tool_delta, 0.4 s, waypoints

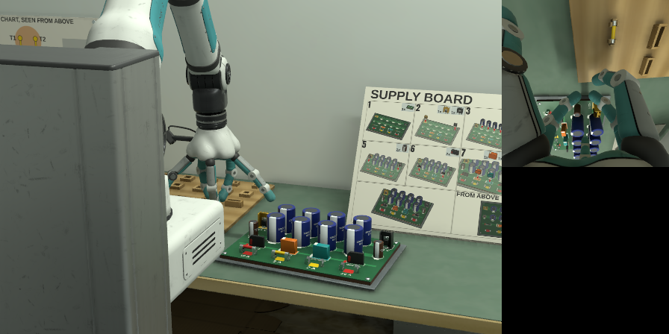R -75 529 1511, 3 100 4, 98 -4 21, 152, tips 0 -120 127, 29 -10 146, 8 11 147, -69 95 129, -15 -5 146. Base. Camera 607, 0 30 96, 100 1 0

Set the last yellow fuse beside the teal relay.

R585462521504497495499t500498498i500500500m500500500r500500501l500500500 B500500500
